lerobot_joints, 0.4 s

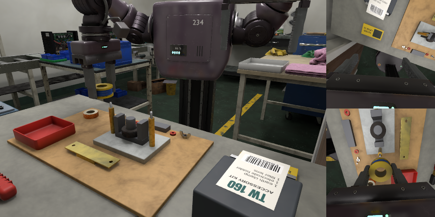R joints 135 27 -122 102 -74 36 81, 476 -133 135, 0 0 -100, 97 -23 0, 51. L joints 160 28 -138 101 -78 55 142, 451 210 251, 0 0 -100, 0 -100 0, 110. Torso joints 573. Base. Camera 916 186 288, -88 -32 -36, -34 94 -1
{"right_j1.pos": 134.7, "right_j2.pos": 27.4, "right_j3.pos": -122.0, "right_j4.pos": 101.9, "right_j5.pos": -73.7, "right_j6.pos": 36.2, "right_j7.pos": 81.5, "right_grip.pos": 47, "left_j1.pos": 159.6, "left_j2.pos": 27.9, "left_j3.pos": -138.5, "left_j4.pos": 100.6, "left_j5.pos": -77.6, "left_j6.pos": 55.0, "left_j7.pos": 142.0, "left_grip.pos": 100, "t1.pos": 573.3, "forward.pos": 0.0, "left.pos": 0.0, "turn_left.pos": 0.0}

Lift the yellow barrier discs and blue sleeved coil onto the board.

{"right_j1.pos": 133.6, "right_j2.pos": 32.7, "right_j3.pos": -124.1, "right_j4.pos": 105.9, "right_j5.pos": -72.7, "right_j6.pos": 32.1, "right_j7.pos": 80.1, "right_grip.pos": 38, "left_j1.pos": 159.6, "left_j2.pos": 27.9, "left_j3.pos": -138.5, "left_j4.pos": 100.6, "left_j5.pos": -77.6, "left_j6.pos": 55.0, "left_j7.pos": 142.0, "left_grip.pos": 100, "t1.pos": 573.3, "forward.pos": 0.1, "left.pos": 0.0, "turn_left.pos": 0.0}
